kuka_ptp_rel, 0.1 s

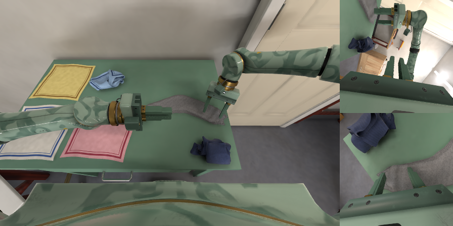R joints 97 38 -114 91 -91 85 -135, 434 -184 825, -39 18 -90, 43 90 -1, 59. L joints 59 56 -82 132 -44 13 14, 341 8 976, 6 -99 -10, 19 -9 98, 13. Torso joints 284. Base. Head 0 60. Camera 155 0 1302, 50 0 -87, 0 -100 0

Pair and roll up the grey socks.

L: PTP_REL {A1 2.31, A2 0.35, A3 -2.26, A4 0.82, A5 2.77, A6 -2.45, A7 4.90}
